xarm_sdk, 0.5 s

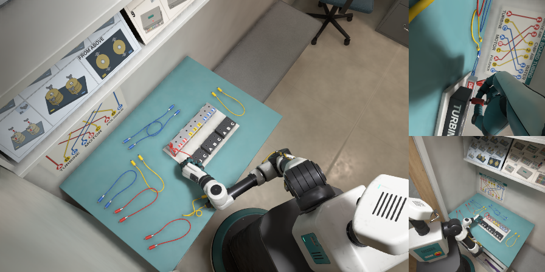R 242 -492 54, -38 -80 -47, 89 -46 6, 0, tips 14 37 105, 18 57 108, 6 46 62, -10 43 56, -22 42 51. Base. Camera 421 -103 1272, -21 -35 -91, -91 40 5
arm.set_servo_cartesian([241.5, -491.7, 54.5, 172.5, 61.9, 55.9])
arm.set_gripper_position(0)
arm.move_thumb(13.6, 36.9, 105.1)
arm.move_index(18.3, 57.1, 108.4)
arm.move_middle(6.3, 45.9, 61.8)
arm.move_ring(-9.8, 43.3, 56.0)
arm.move_little(-21.6, 42.0, 51.2)
base.move(0.0, 0.0, 0.0)

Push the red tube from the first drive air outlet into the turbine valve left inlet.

arm.set_servo_cartesian([234.2, -491.8, 41.0, 174.9, 61.9, 57.7])
arm.move_thumb(20.9, 60.2, 89.3)
arm.move_index(24.4, 33.1, 89.8)
arm.move_middle(6.3, 45.0, 62.6)
arm.move_ring(-9.8, 42.8, 56.2)
arm.move_little(-21.3, 42.1, 51.4)
base.move(0.0, -0.1, 0.0)
